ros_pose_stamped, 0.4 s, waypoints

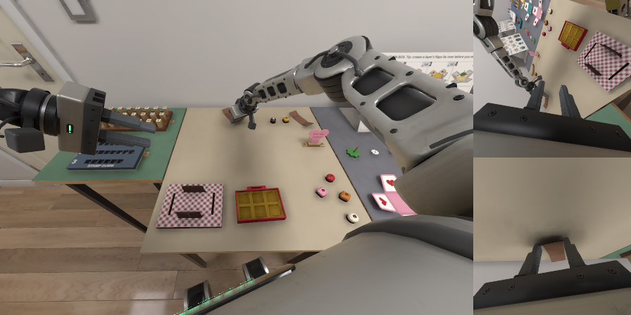R 683 -235 820, 55 11 -83, -20 98 0, 43. L 408 67 1045, 0 -82 -58, 0 58 -82, 30. Base. Head -20 50. Camera 112 -26 1267, 60 -22 -77, -34 -94 0
right_pose: {position: {x: 0.6831, y: -0.2347, z: 0.8199}, orientation: {x: -0.093, y: 0.952, z: 0.030, w: 0.290}}
right_gripper: {position: 0.0430}
left_pose: {position: {x: 0.4079, y: 0.0671, z: 1.0445}, orientation: {x: -0.001, y: 0.888, z: -0.460, w: 0.002}}
left_gripper: {position: 0.0302}
base: {forward: 0.0000, left: 0.0000, turn_left: 0.000}
head: {pan: -0.347, tilt: 0.874}

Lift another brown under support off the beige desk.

right_pose: {position: {x: 0.6831, y: -0.2347, z: 0.8300}, orientation: {x: -0.094, y: 0.952, z: 0.029, w: 0.290}}
right_gripper: {position: 0.0409}
left_pose: {position: {x: 0.4083, y: 0.0672, z: 1.0443}, orientation: {x: -0.001, y: 0.888, z: -0.460, w: 0.003}}
base: {forward: 0.0001, left: 0.0000, turn_left: 0.000}
head: {pan: -0.344, tilt: 0.874}
